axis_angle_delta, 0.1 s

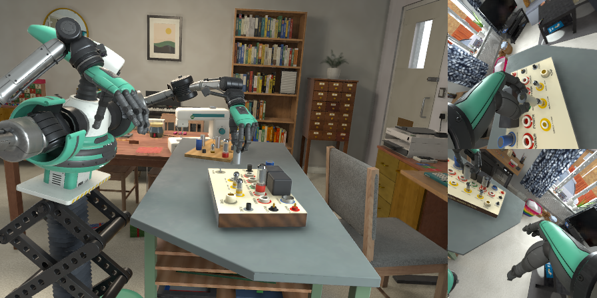R 342 -328 289, 1 0 -100, 100 0 1, 96, tips 15 -12 123, 21 106 124, 4 106 125, -13 107 122, -28 104 102. L 586 1 182, -2 -1 -100, -58 81 1, 19, tips 15 -31 124, 24 -65 125, 6 -64 125, -10 -43 56, -22 -42 51. Base. Camera 684 -1038 433, -13 96 -24, 99 15 5

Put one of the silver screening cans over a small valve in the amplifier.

right position: 0.0 0.1 0.0
left position: 0.3 -0.8 -1.4; rotation: 0.27 -0.65 -0.71 0.7; gripper: 0.4; thumb: 0.3 -2.5 -0.9; index: -0.2 1.2 -0.4; middle: 0.0 1.2 -0.5; ring: 0.0 0.0 0.0; little: 0.0 0.0 0.0
base: 0.0 0.0 0.0
